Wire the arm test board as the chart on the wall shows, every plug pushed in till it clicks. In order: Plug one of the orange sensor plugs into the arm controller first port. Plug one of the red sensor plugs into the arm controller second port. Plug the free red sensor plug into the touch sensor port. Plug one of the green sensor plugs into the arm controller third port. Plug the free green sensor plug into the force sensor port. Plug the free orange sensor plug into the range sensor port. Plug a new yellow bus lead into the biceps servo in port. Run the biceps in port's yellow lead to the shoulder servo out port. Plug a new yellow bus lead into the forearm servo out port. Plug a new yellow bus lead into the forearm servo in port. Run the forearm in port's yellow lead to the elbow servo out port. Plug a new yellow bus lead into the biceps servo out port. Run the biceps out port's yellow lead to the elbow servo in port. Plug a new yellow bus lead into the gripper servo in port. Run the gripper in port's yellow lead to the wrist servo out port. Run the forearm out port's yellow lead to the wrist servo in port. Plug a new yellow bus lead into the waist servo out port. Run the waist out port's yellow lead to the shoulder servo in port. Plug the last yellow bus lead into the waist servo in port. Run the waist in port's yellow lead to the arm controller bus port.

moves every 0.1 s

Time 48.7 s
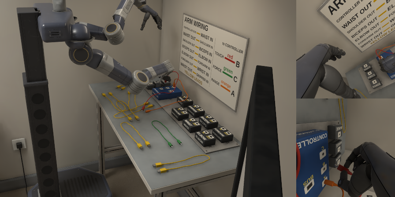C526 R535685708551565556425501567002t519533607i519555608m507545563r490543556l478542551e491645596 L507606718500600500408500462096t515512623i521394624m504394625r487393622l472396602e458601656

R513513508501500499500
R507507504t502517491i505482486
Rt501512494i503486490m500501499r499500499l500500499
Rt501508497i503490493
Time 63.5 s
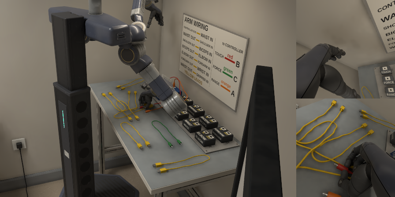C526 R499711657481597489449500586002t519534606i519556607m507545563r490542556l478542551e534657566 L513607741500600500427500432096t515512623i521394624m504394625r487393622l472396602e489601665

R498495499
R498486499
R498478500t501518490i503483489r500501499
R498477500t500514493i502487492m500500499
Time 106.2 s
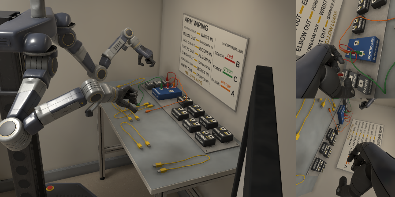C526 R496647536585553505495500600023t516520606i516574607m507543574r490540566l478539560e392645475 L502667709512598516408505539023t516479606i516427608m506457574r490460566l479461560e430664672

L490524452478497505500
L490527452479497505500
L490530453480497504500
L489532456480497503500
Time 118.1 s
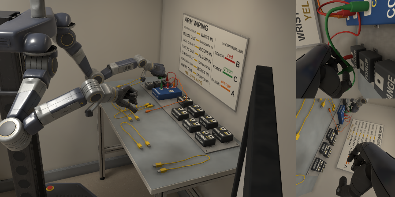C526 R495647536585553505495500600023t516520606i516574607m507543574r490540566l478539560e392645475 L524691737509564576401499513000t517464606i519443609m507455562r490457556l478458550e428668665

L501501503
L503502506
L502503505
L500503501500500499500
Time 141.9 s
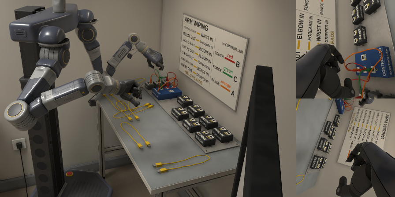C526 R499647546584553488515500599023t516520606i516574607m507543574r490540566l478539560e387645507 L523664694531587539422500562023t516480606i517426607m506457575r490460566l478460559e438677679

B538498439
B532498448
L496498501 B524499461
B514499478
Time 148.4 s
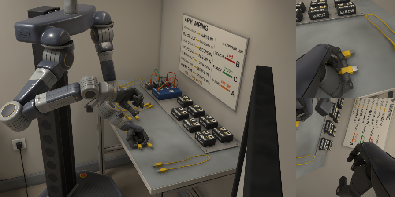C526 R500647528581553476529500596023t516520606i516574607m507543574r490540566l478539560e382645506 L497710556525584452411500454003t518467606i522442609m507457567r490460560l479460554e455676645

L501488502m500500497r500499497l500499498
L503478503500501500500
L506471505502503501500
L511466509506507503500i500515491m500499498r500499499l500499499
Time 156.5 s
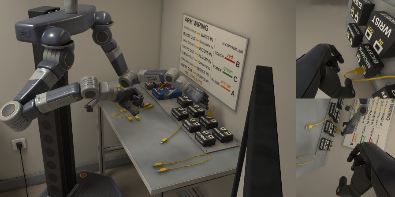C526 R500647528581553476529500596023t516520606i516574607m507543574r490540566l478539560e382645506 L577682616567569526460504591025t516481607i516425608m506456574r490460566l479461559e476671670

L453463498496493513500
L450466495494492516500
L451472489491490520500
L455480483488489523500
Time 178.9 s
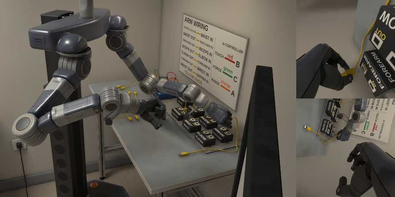C526 R521647505581553475529500596023t516520606i516574607m507543574r490540566l478539560e404645483 L603688575572562530461501592004t516467624i516441626m506455563r490458556l478458551e507666643

L499508501
L500506501
L500505501
L499504501
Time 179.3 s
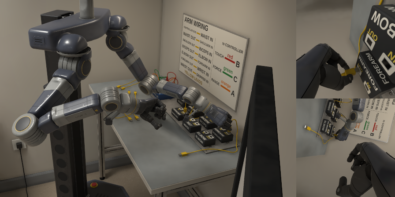C526 R521647505581553475529500596023t516520606i516574607m507543574r490540566l478539560e404645483 L603691575572562530461500592004t516467624i516441626m506455563r490458556l478458551e506666642

L499503501
hold
L499502501
hold
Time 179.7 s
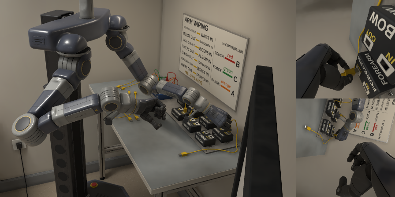C526 R521647505581553475529500596023t516520606i516574607m507543574r490540566l478539560e404645483 L603691575573562530461500592004t515467624i516441626m506455563r490458556l478458551e506666642

hold
L501500503497500508500
L502498504494500515500
L503497504492500518500
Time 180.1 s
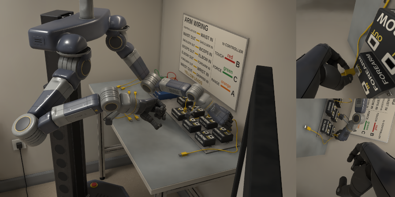C526 R521647505581553475529500596023t516520606i516574607m507543574r490540566l478539560e404645483 L603691576563573526462500592004t515467624i516441626m506455563r490458556l478458551e509664643

L502498503492500519500
L501498503492500519500
L501498502492500519500
L502499502492500519500
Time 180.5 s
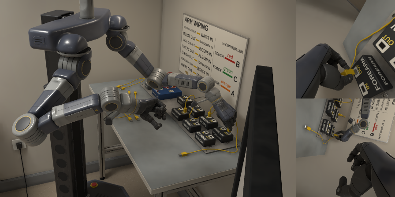C526 R521647505581553475529500596023t516520606i516574607m507543574r490540566l478539560e404645483 L603691576539591517462499592003t515466624i516441626m506455563r490458556l478458551e517657642

L502499502492500517500
L500501502495500510500
L499504501498500504500
L498506501
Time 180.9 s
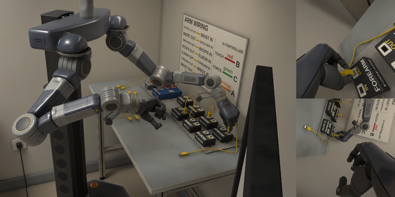C526 R521647505581553475529500596023t516520606i516574607m507543574r490540566l478539560e404645483 L604691576527596511462500592003t515466624i516441626m506455563r490458556l478458551e521653640

L498507501
hold
hold
hold
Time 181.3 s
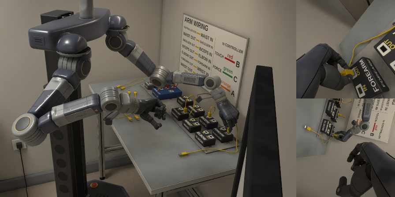C526 R521647505581553475529500596023t516520606i516574607m507543574r490540566l478539560e404645483 L603692576527596511462500592003t515466624i516441626m506455563r490458556l478458551e520653640

L499504502497500499500t504474490i505527488l500500501
L498504502494500497500t505467485i507534482
L498504503493500497500t505466484r500499500
L498504503494500497500l501500500
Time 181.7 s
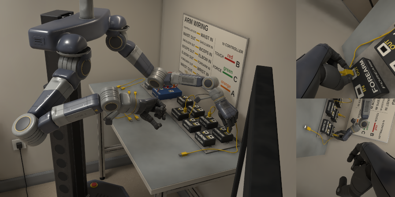C526 R521647505581553475529500596023t516520606i516574607m507543574r490540566l478539560e404645483 L603692576530595503462509592002t514466624i516442626m506455563r490457556l478458551e518656642

L499505502496500498500
L499507501
L499508501
L499510501
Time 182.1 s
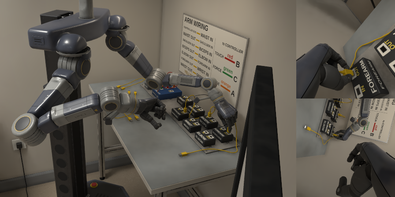C526 R521647505581553475529500596023t516520606i516574607m507543574r490540566l478539560e404645483 L603692576532595500462513592002t514465624i516441626m506455563r490457556l478458551e516658643

L499512502
L499514502
L499515502
L499515502
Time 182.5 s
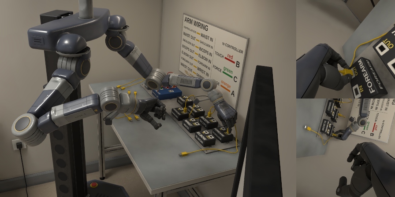C526 R521647505581553475529500596023t516520606i516574607m507543574r490540566l478539560e404645483 L603694576532595500462513592002t513465623i516441626m506455563r490457556l478458551e516658643

L499513502
L499514502
hold
hold
L499506502500500501500t505471488i506532484
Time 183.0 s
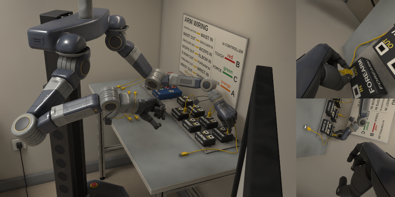C526 R521647505581553475529500596023t516520606i516574607m507543574r490540566l478539560e404645483 L603694576532595500462513592002t513465623i516441626m506455563r490457556l478458551e516658643

L499498501500500500500t504487495i503516493m500501505r500502504l500500502
L500497501t502505500i500496499m500501509r500504505l501503505
L499497501t501512501i499489500m500501506r500502505l501502504e501498504
L496490501t501512501i499488500m500500503r500501504l500501503
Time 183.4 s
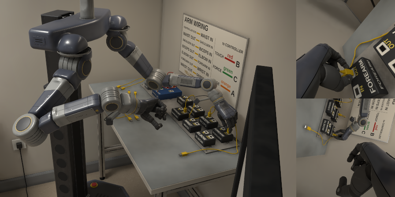C526 R522647505581553475529500596023t516520606i516574607m507543574r490540566l478539560e404645483 L603693576532595500462513592007t515469624i516437625m506456570r490460561l479460555e516658644

L493482501t501510501m500500503r500500503l500500502
L489477501t501503500i500497500
L483473501500499499500r500500502l500500502
L475470500503497498500t500499500i500501500m500500502r500500502
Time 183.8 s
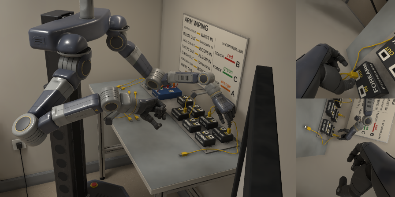C526 R521647505581553475529500596023t516520606i516574607m507543574r490540566l478539560e404645483 L598684576533594500462513591020t515478624i515428626m507457573r490460564l478460557e514659646

L466469499505495497500r500500502l500500502
L459470498507493496500
L456472497509492495500
L456476495509493495500l501501501
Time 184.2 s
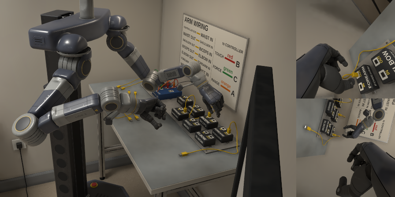C526 R521647505581553475529500596023t516520606i516574607m507543574r490540566l478539560e404645483 L582671576539591513454507588019t515477624i515429625m507457574r490460566l478460559e510663646

L459481494508493496500
L463486493507494497500
L469489492506495498500
L482494495504497499500
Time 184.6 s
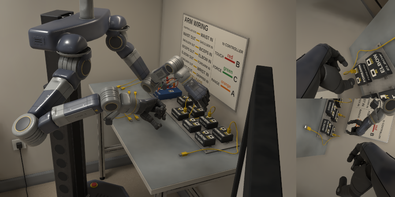C526 R521647505581553475529500596023t516520606i516574607m507543574r490540566l478539560e404645483 L566664574542587525446501584019t515477624i515429625m507457574r490460566l479461560e509664642

hold
L499499501
hold
hold
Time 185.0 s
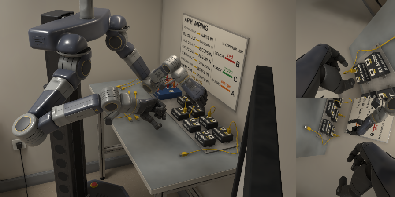C526 R521647505581553475529500596023t516520606i516574607m507543574r490540566l478539560e404645483 L565663573542587527445500584019t515477624i515429625m507457574r490460566l479461560e510663641

B498498505
B495495513
B492491523
B489487532
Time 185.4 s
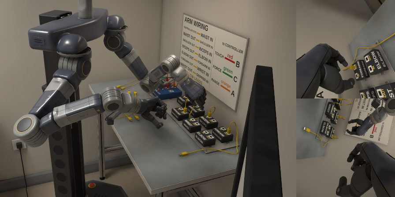C526 R523647507582553479525500597023t516520606i516574607m507543574r490540566l478539560e405645481 L563663577541587528442500582019t515477624i515429625m507457574r490460566l479461560e506663642

B485483540
B482480548
B480477555
B479475562
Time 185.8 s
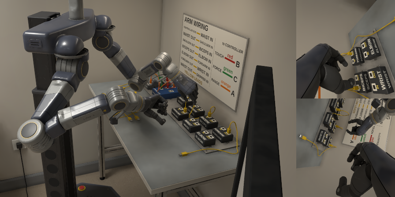C526 R524647515584553491511500599023t516520606i516574607m507543574r490540566l478539560e413645472 L554663591536587534431500573019t515477624i515429625m507457574r490460566l479461560e489663647

B477472567
B475470572
B474468576
B473468578
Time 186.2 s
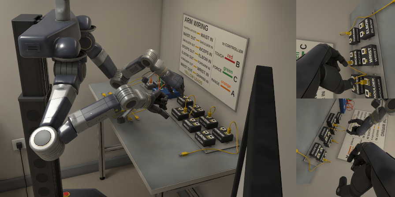C526 R526647528584553509489500599023t516520606i516574607m507543574r490540566l478539560e426645462 L539663608528587541417500556019t515477624i515429625m507457574r490460566l479461560e462663649

B473467579
B473467579
B473467579
B474468577
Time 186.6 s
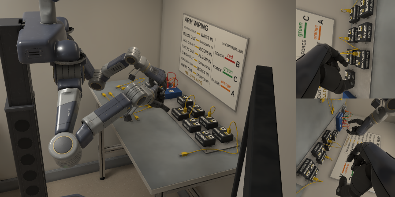C526 R524647543579553530465500594023t516520606i516574607m507543574r490540566l478539560e444645454 L517663623517587547406500534019t515477624i515429625m507457574r490460566l479461560e433663644

B475469573
B476471569
B478474564
B480476558
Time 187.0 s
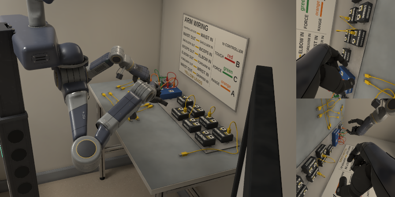C526 R520647554571553546446500584023t516520606i516574607m507543574r490540566l478539560e460645451 L495663632507587549401500513019t515477624i515429625m507457574r490460566l479461560e409663634

B482479551
B484483543
B487486535
L498500501 B491489526
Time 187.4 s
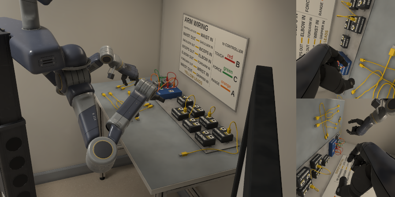C526 R515647561564553555435500576023t516520606i516574607m507543574r490540566l478539560e471645450 L481663635500587550400500499019t515477624i515429625m507457574r490460566l479461560e395663625

B494493517
B497498507
hold
hold
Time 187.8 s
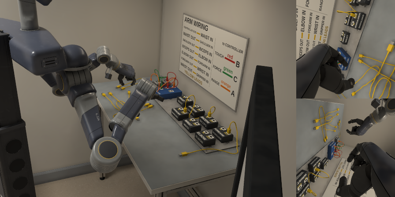C526 R514647563563553557433500574023t516520606i516574607m507543574r490540566l478539560e473645451 L477663635498587550400500496019t515477624i515429625m507457574r490460566l479461560e391663623

hold
hold
L500499499494498499500t500503500i500498500
L501500500486495499500t500505500i500496500
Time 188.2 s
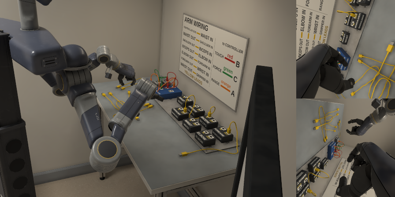C526 R514647563563553557433500574023t516520606i516574607m507543574r490540566l478539560e473645451 L478663635498589546400501495020t515477624i515429625m507457574r490460566l479461560e392663623

L503505501480493498500
L505511500476491497500
L506517499472489495500
L507522498470488493500
